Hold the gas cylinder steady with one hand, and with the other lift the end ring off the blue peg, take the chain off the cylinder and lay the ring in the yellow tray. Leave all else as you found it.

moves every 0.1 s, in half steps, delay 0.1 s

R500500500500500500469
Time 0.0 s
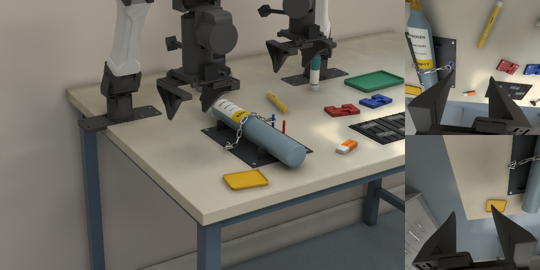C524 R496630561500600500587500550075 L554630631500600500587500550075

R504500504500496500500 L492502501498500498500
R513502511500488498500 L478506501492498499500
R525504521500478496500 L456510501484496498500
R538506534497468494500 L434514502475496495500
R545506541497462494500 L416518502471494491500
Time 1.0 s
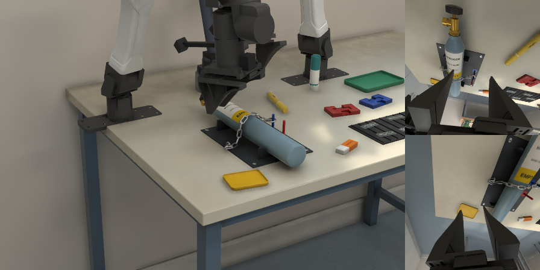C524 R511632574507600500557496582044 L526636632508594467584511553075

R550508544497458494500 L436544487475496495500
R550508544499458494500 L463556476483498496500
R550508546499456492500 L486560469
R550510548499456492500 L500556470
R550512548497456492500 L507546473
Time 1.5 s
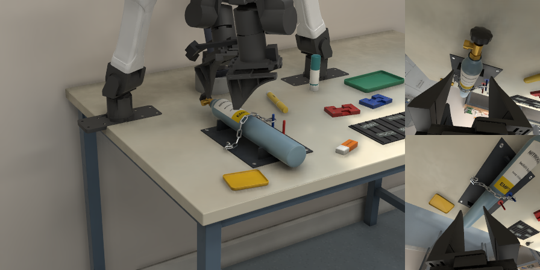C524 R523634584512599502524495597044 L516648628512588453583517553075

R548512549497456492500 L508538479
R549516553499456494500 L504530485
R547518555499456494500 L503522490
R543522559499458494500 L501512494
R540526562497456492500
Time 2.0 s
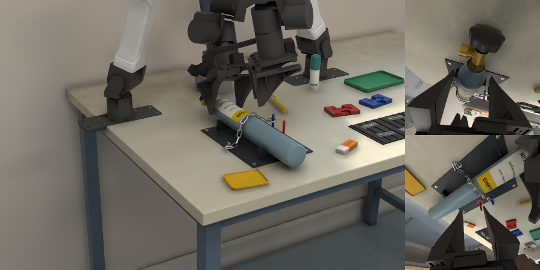C524 R534638596516598506488496599044 L517655624512588453583517553075

R538528562497458494500 L500504500500500500500
R535526558499462494500
R528522547499470494500
R520518534500478496500
R513512521500486498500
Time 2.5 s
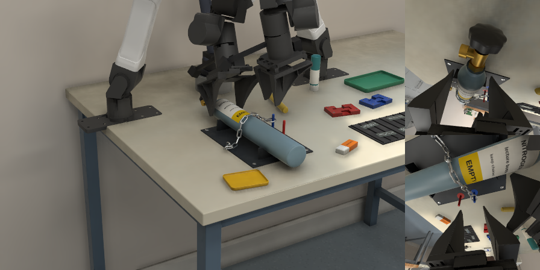C524 R542643609519598510459499591044 L517655624512587453583517553075

hold
hold
L500502500500500500494
R500512498502498502500 L498500498
R498524496506498503500 L498500498500500500494
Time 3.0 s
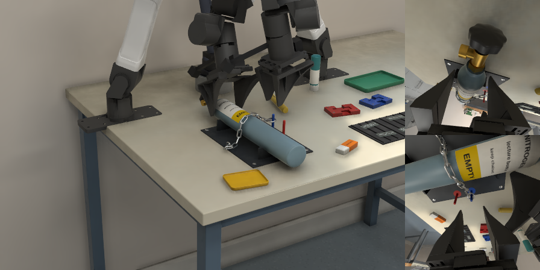C524 R543644611519598510456499590044 L517655624512587453583517553071

R497536494506498503500 L498500498
R496542496506498503500 L500500496500500500494
R496542498
R498536500 L500500498500500498494
R500526500
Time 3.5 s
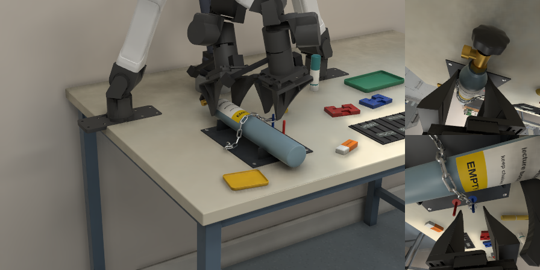C524 R542653610517598514454495589044 L516655623512588453583517553053

R500516502 L502500500500500500494
hold
R500504500 L500500502500500500494
hold
hold
R500502502500500500470
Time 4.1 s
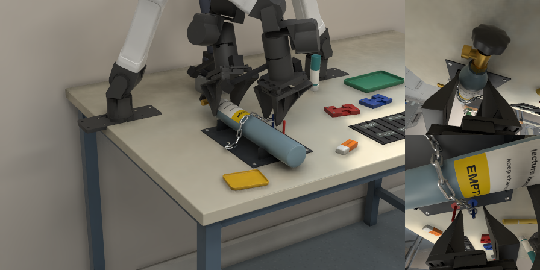C524 R542655609517598514454495589044 L516655623512588453583517553050

hold
hold
R498500502
hold
R498498502
R498488502500500500490
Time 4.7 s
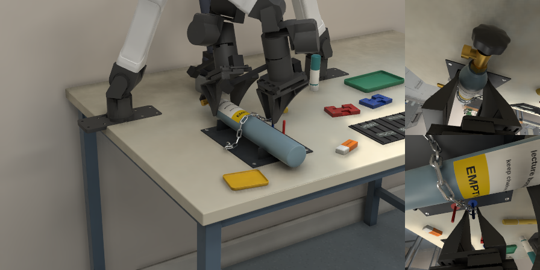C524 R542655610517598514454495589019 L516655623512588453583517553050

R498474500
R498450498
R495428495500506502500
R488414481500518502500
R478410466500530500500
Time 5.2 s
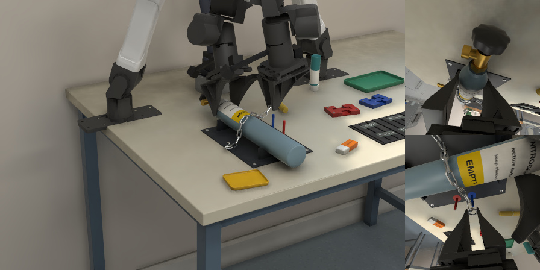C524 R542645609517598514456495590018 L516655623512588453583517553050

R469422455498538500500
R464436450498542502500
R463454446498542502500
R463466442500544500500
R458476438500544500500
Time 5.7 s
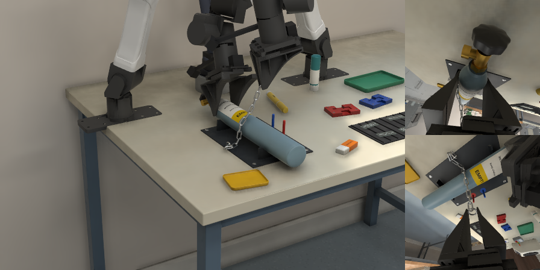C524 R534630598520598507487496599018 L516655623512588453583517553050

R458486436498544500500
R456496433498542502500
R456504431498542502500
R456510431498542500500
R460516432498544500500
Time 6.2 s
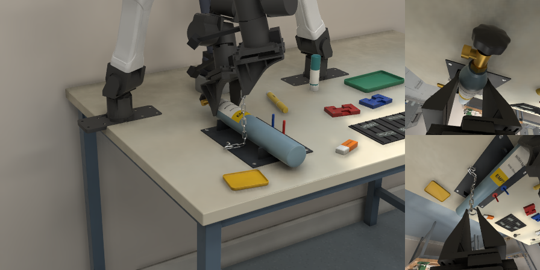C524 R525628584520598500518496598018 L516655623512588453583517553050

R468524437498544500500
R477532440498544500500
R487544445498542502500
R498552450500542502500
R507560457500542500500
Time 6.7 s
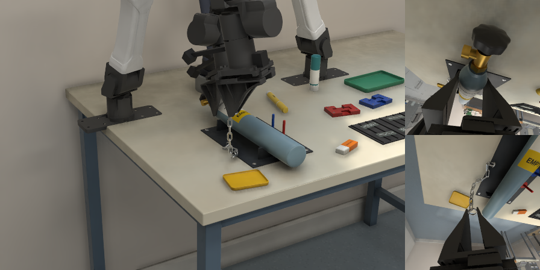C524 R519635568517598491555498584018 L516655623512588453583517553050

R514564462498542500500
R516562466498538500500
R515554470498532500500
R512540478498522500500
R507526487500514502500
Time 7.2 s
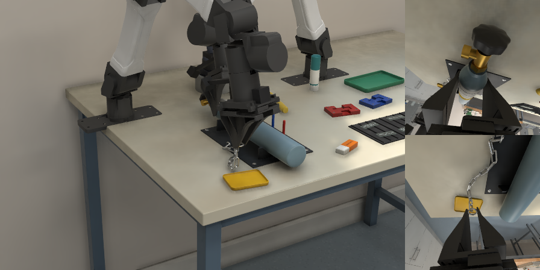C524 R522649560514598485577499564018 L516655623512588453583517553050

R503514494500508500500
R502506496500504500500
hold
hold
hold
R501508494500506500500
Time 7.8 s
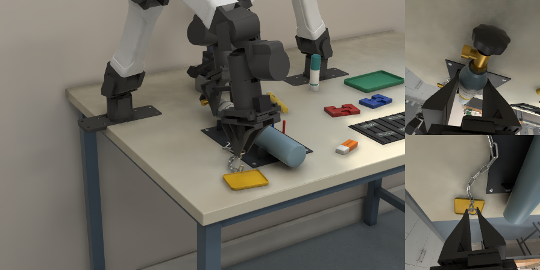C524 R522651559513598485580499560018 L516655623512588453583517553050

R503514490500514500500
R504524483500522502500
R505530477500530502500
R507532473500528502500
R507530471500524500500
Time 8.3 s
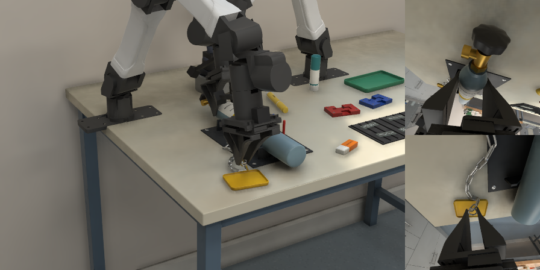C524 R523656556509598484588499547018 L516655623512588453583517553050

R505526471500516500500
R503520475
R504512481
R502508486
hold
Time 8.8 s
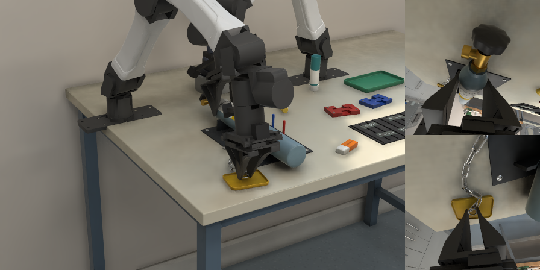C524 R524661551508598484592499539018 L516655623512588453583517553050

hold
hold
R500502496498500500514
hold
hold
hold
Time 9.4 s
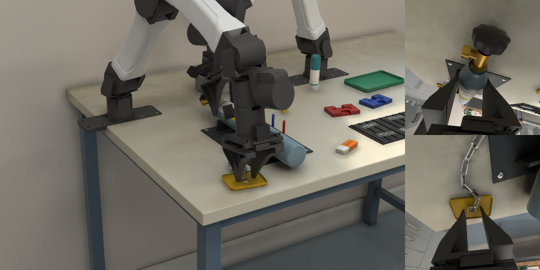C524 R524661550508598483592499539032 L516655623512588453583517553050

hold
hold
R498496500 L502500500500500500522
R498490500 L502500502
R498482498 L499492506
R498474498 L497480510
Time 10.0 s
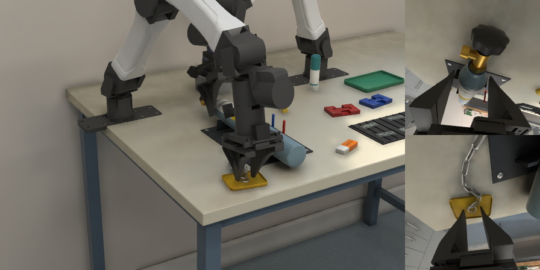C524 R524660550508598483592499539032 L516655624512587453583517553072

R498456500 L494462521
R496438504 L494446531
R489428511 L498434536
R482428516 L506432538
R480436518 L512440533
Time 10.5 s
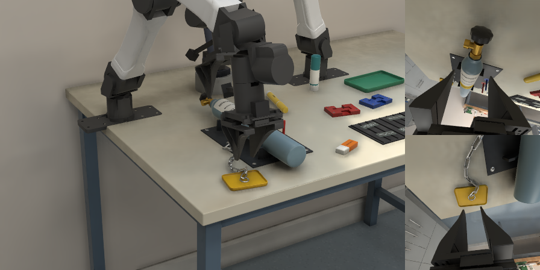C524 R523648552508598483592499539032 L515644630512588453583517553072

R484448516 L515452526
R485462512 L514466518
R489474509 L510476513
hold
L502494502
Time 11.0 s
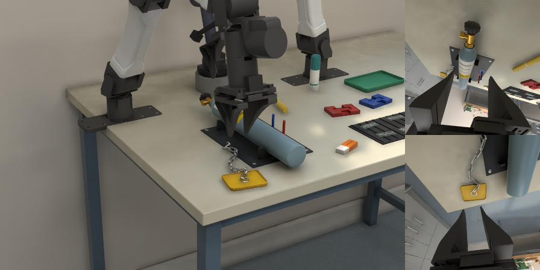C524 R520638555508598483592499539032 L518635635512588453583517553072

hold
hold
hold
hold
hold
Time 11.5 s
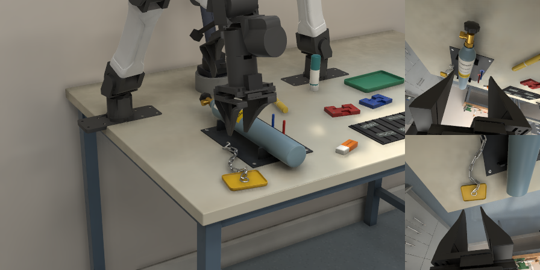C524 R520638555508598483592499539032 L518635635512588453583517553072

hold
hold
hold
hold
hold
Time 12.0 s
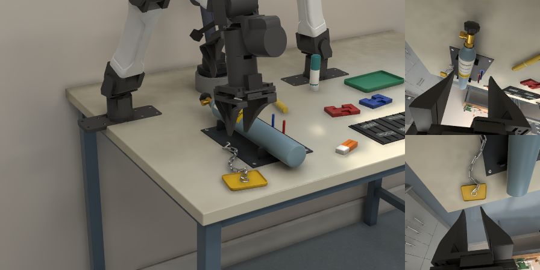C524 R520638555508598483592499539032 L518635635512588453583517553072

done
